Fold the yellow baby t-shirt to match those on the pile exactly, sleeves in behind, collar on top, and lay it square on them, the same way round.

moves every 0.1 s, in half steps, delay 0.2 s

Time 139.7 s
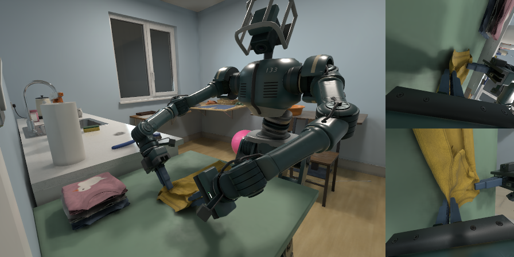C513 R477583387545576453553435445005e481526481 L496583370445562556457421544004e591526369

R500498500488500489500
R500498500493500496500
R501498501497498500500 L500498500499502501500
R501496501497496503500e494492503 L500496500496504504500
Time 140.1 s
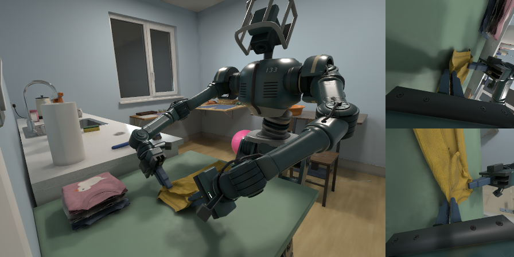C513 R477583387554563444544422455005e483530482 L496583370445562556457421544004e591526369

R501494501494494506500 L501492501494506506500
R501490501492492509500 L504490501492510509500
R503488503490488510500 L503488503490512510500
R504486504486486512500 L503486503488514513500
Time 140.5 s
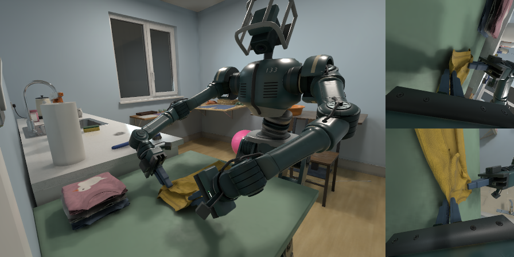C513 R477582388554562444546422458005e482530483 L496582370445562556460422547004e591526369

R504484504485484513500 L504484504486516514500
R507482507483480517500 L506480506483518517500
R509478508482478519500 L507478507482520519500
R509478508481478520500 L509478508481522520500
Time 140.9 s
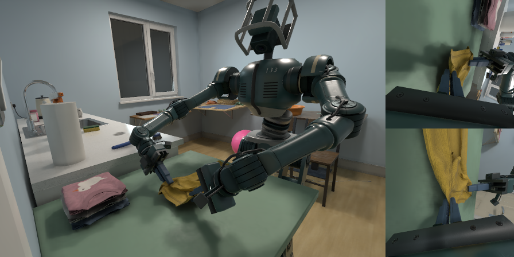C513 R478579388554562443556423470005e480530486 L497579371446562556472423557004e594525368

R509480511479478522500 L510480510481522520500
R512480511479478522500 L512480511481522520500
R512480514481478520500 L513480512481522520500
R513480512479476519500 L513480512479522522500
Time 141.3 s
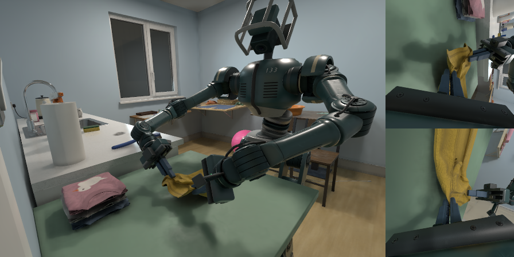C513 R480575390554562444570430490005e478529490 L498575372445562556492429570004e598524366

R514480514479476519500 L513480512479522522500
R516482515481478520500e489492523 L514482514481522520500
R515482517481478520500 L516482515482522519500
R516482518481478520500 L517482517481524520500
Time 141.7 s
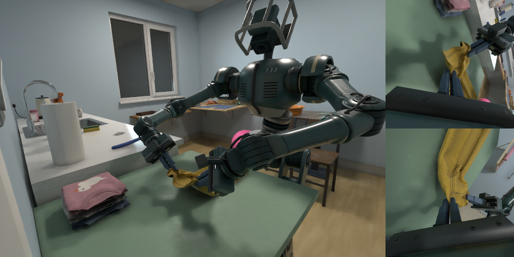C513 R482570393555562443580441512005e477529495 L501570375445562556514441579004e603523364

R517484517481478520500 L517484517481522520500
R517486517481478520500 L516484518481522520500
R519486518481478520500 L519486518482522519500
R519488521481478520500 L520486519482522519500
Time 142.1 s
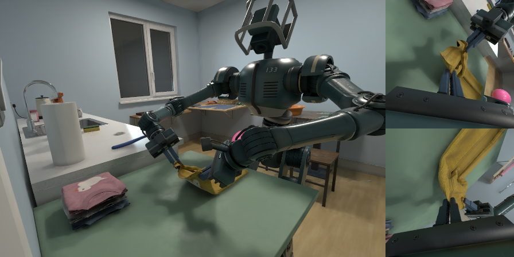C513 R486567396554562443584456532005e475528500 L504567378445562556535456583004e607522362

R519488521482478519500 L520488519482520519500
R519488521482478519500 L520490519482520519500
R520490519482478519500 L520490519482522519500
R522492521482480519500 L520492522482522519500e521494495
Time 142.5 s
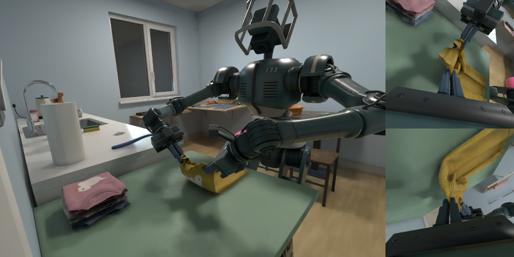C513 R490564400554562443582474550005e474529505 L508564382445562556553473581004e612522361

R522492521482480519500 L520492519482520519500
R520492522482480519500e495496526 L522492521482520519500
R522494524482478519500 L522494521482520519500
R522496524483478517500 L522496524483520517500
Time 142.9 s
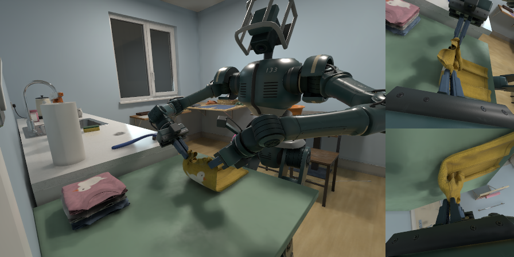C513 R494562404554562443576492564005e473529510 L512562386445562557567492574004e617521360

R523498522483480517500 L522498521483520517500
R522500521483480517500 L522498521483520517500
R522500521483480517500 L522500521483518517500
R520502522483482517500 L520500522483518517500
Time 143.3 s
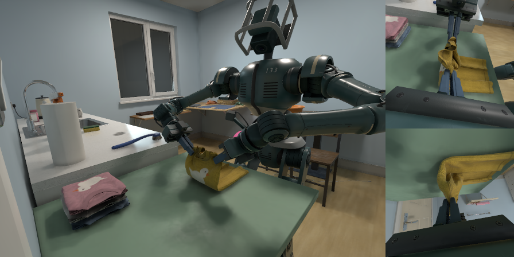C513 R499561409554562444565510575005e473529515 L517561391445562557577510563004e622522360

R520502522482482516500 L522502524483518517500
R520502522482482516500 L522504521483518517500
R520504522483480517500 L522506521483518517500
R522506521483480517500 L520506519483518515500
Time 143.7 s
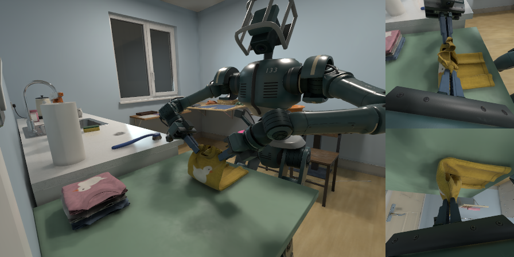C513 R503561413554562443553527581005e473530520 L521561395445562556582527550004e626523360

R522508521485482516500 L520506522485518516500
R520508519485482516500 L520508519485518516500
R520508519485482516500e500496520 L520508519485518516500
R517510519485482516500 L519510518485518516500
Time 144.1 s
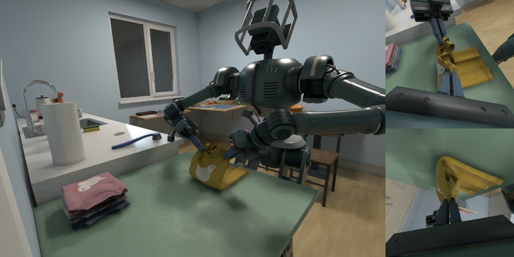C513 R508562418555562443537542582005e474531524 L525562400445562556584542535004e630523361

R517512519485482516500 L517512519485518516500
R519514518485484516500 L517512517485518516500
R517512517485484516500 L517512517485516516500
R517514517486482514500 L517514517486516514500
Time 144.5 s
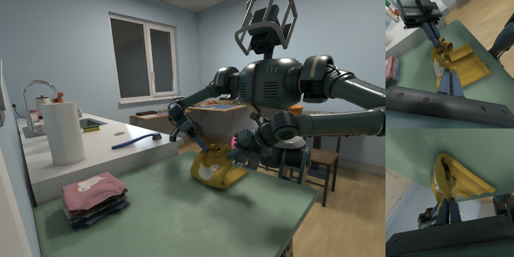C513 R512564422555562444521555581005e474531528 L530564404445562557581555519004e634525362

R516514515486482514500 L516514515485516513500
R514516514486484514500 L514516514485516513500
R513516515485484516500 L514516514486516514500
R512518514485484516500 L513518515486516514500
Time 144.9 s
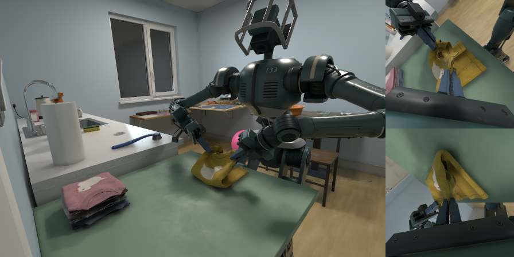C513 R515567425555562444505565576005e475532531 L533567407445562556576565503004e637526362

R513518512486484514500 L510518512485516516500
R512518511486484514500 L510518510485516516500e507500501
R510518510486484514500 L512518511486516514500
R510518510486484514500 L510518510488516513500
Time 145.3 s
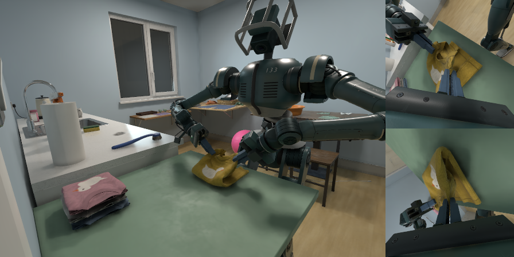C513 R518571428554562444489572569005e476534533 L536570410445562556568572487004e639527363

R509518508486484514500 L509518508488516513500
R506518508488486513500 L506516506488514513500
R503516506490488510500 L504514504489512512500
R504512504492490509500 L504514504492510509500
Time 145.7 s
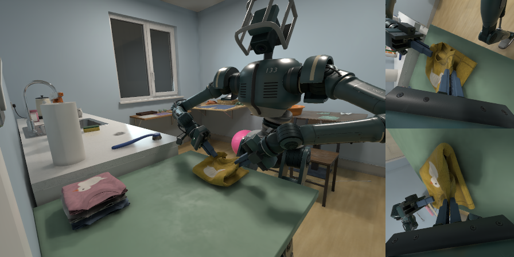C513 R520574430554562444474576559005e478535535 L538574412445562557558577473004e640528364

R504510501493492507500 L503512503493508507500
R503508503493492507500 L501510501494506506500
R501508501494494506500 L501508501494506503500
L501504501496504502500
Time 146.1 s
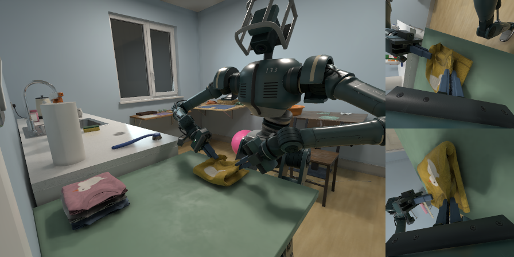C513 R521577431554562444464578552005e478536536 L539577413445561557550578463004e641529364

R500502500499498501500 L501502501497502503500
hold
R500500500
hold
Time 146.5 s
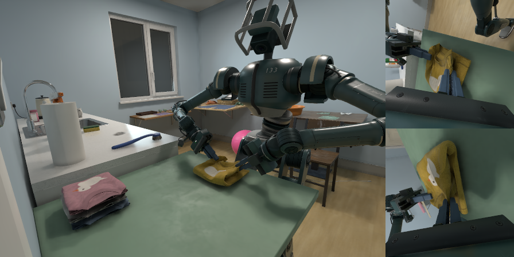C513 R521578431554562444461578549005e479537536 L539578413445562556547578460004e641530365

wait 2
R500500500499500501514 L500500500500500500514
R500502500 L500502500
R500504500500500500500 L500504500
hold
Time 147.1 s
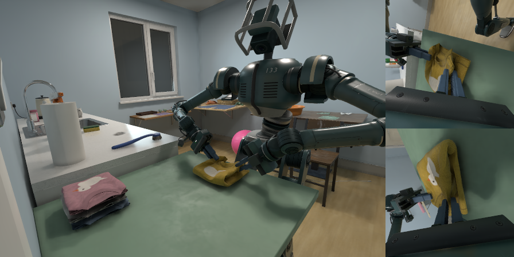C513 R521578431554562443460578548013e479537536 L539578413445562556547579460012e641530365

hold
R497500503 L501500499
R496500504 L504500496
R492500509 L508498491
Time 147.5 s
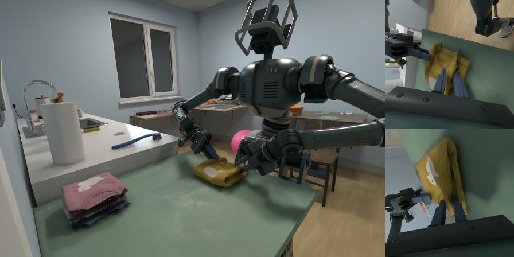C513 R521579431554562444461578548019e479537536 L539579413445562556547579460018e641530365

R489498512 L511498488
R486496514 L514496486
R485496519 L517496483
R483494520 L519494480
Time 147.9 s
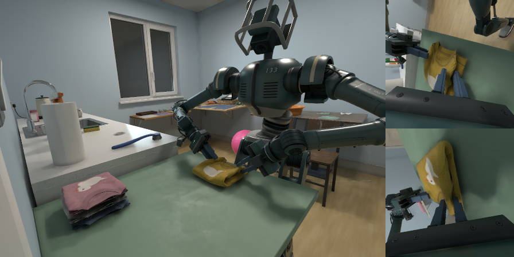C513 R519579433554562443461578548019e479536538 L541578411445562556547579460018e643529365

R482492522 L521492481
R482492519 L519492483
R482492516 L515490484
R480488512 L512488481
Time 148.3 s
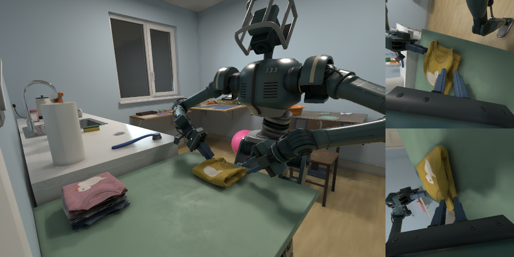C513 R515577437554562443461578548019e479533542 L545577407445562556547579460018e647527365

R480486509 L509486481
R482484507 L508486480
R482482507 L507484481
R483480506e496482507 L505480483
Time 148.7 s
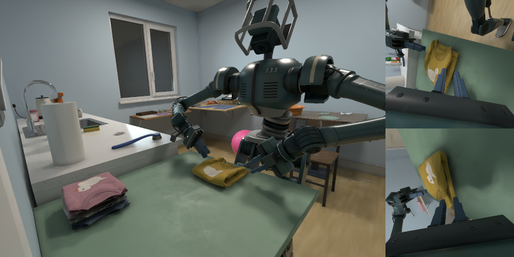C513 R512575440554562443461578549019e479531545 L547574404445562556547579460018e650524366

R482480505 L505478483
R486482503 L504480484
R487484502 L500484486
R490488502 L498488490
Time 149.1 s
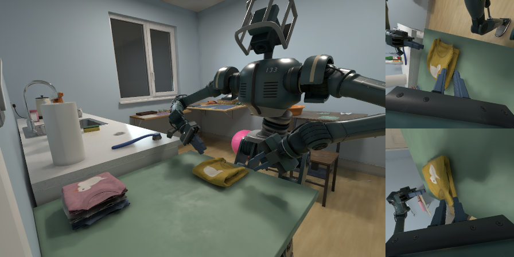C513 R508571441554562443461578549019e478528547 L549570400445562556547578460018e652522366

R494492500 L500492494
hold
hold
R500500500
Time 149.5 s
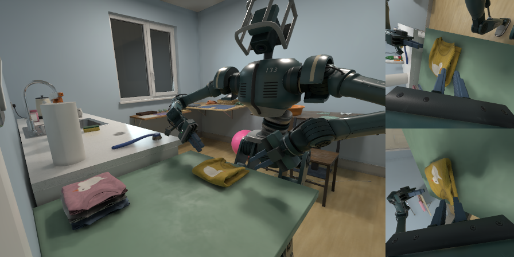C513 R506568441554562443461578549019e478526547 L548568398445562556547578460018e653521365

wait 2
R500500500501500499500
R500498497503504497503
R498496493506508497500
R498492490510512498507
R498490487515516495500
R500490486517520494510
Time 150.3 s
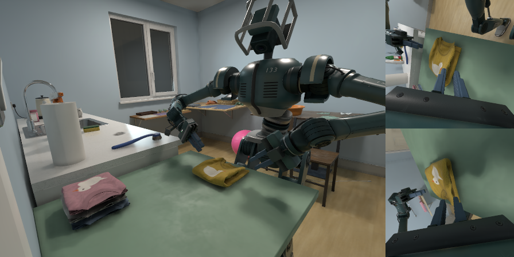C513 R506568441553563443463578551019e478526547 L548568398445562556547578460018e653521365

R500490480520524491500
R499490477522528491504
R499490475525528491500
R501492473525528491504
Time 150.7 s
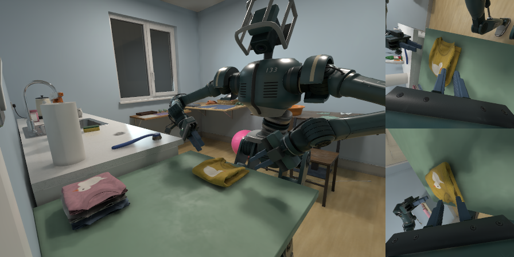C513 R506566438549567444474572564030e476526543 L548568398445562556547578460018e653521365

R501494473524530492500
R501498473524530492504
R501498473524528490500
R501498470524528490504
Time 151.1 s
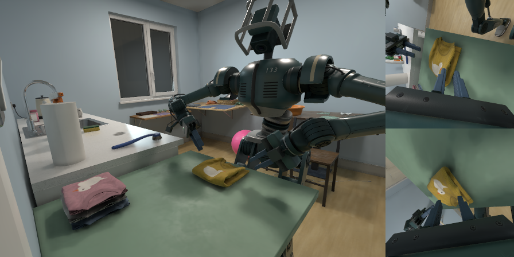C513 R506564432542574447493560579038e474526536 L548568398445562556547578460018e653521365

R502500472525528491500
R504500470524530492500e492492448
R504502470524530492500
R504504470524528490500
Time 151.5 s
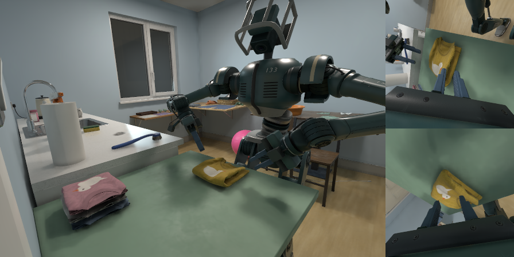C513 R506564426537580453514545588046e472526526 L548568398445562556547578460018e653521365

R505506469524528490500
R505508466524528492500
R508510463524528492500
R508514463524528490500
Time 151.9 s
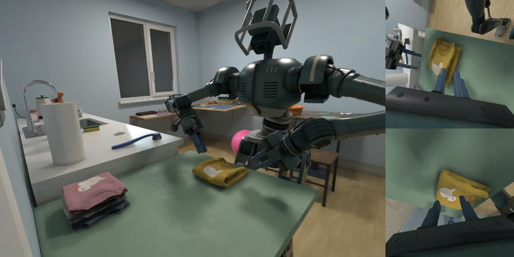C513 R507565420533585460535528589046e471525515 L548568398445562556547578460018e653521365

R508516463524530490500
R509518462524528492500
R509518464521526492500
R508516469518522493500
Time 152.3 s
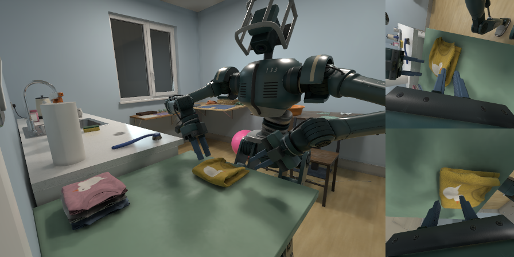C513 R509568412532590469555509583046e473526502 L548568398445562556547578460018e653521365

R505514474514518494500
R505510480513514495500
R505508486508510497500
R503504491504506498500
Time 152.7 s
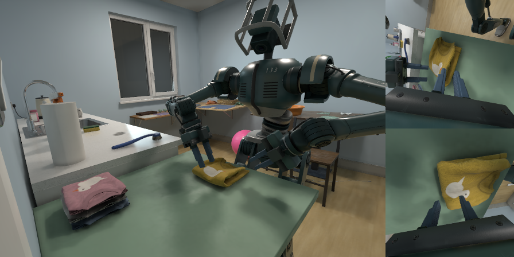C513 R510571405532592476568495574046e476526492 L548568398445562556547578460018e653521365

hold
R499500499
hold
hold
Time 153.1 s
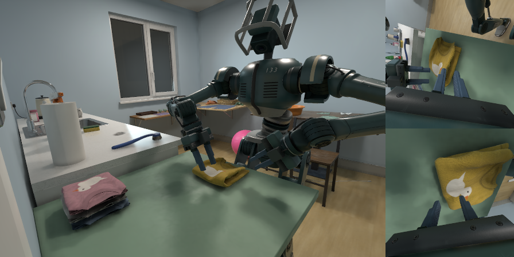C513 R511572403532592478571491570046e478526489 L548568398445562556547578460018e653521365

R500500500500500500496
R500502500
R500506500
R501510499
R501510499501500499500
R501512499
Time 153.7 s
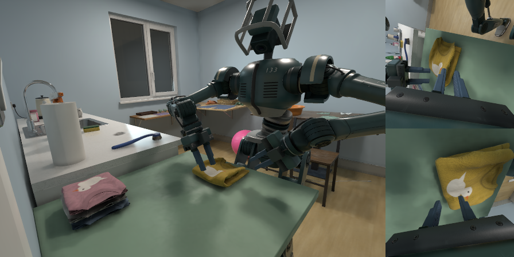C513 R511573403532592478571491570042e478526489 L548568398445562556547578460018e653521365

R500512500
R500512500
R500512500
R501512501501500499500
